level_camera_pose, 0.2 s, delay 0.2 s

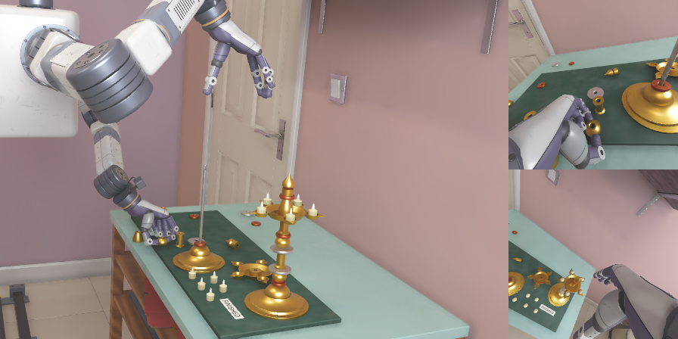R -25 146 1227, 0 100 0, 91 0 41, 96, tips 15 -12 123, 21 106 124, 4 106 125, -13 107 122, -28 104 102. L -198 627 1587, 31 90 -31, -71 0 -70, 14, tips 18 -26 106, 18 -65 107, 6 -44 71, -10 -40 63, -21 -39 56. Base. Camera 1440, 2 24 97, 100 -8 0
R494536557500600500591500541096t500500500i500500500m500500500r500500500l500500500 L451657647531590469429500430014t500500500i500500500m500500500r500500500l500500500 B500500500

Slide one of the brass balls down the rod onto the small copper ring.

L451652647531590469429500430000t500493497i501509497m500500496r500500496l500500497
